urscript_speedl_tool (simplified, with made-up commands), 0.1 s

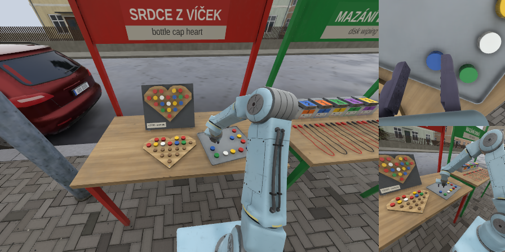R 180 582 578, 23 94 26, 77 -1 -64, 42. Base. Camera 658, 0 62 79, 100 0 0

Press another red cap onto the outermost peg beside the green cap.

speedl(in_tool([0.113, 0.198, 0.053, 0.03, -0.11, 0.00]), a=5)
rq_move(108)
set_base([0.000, 0.000, 0.00])
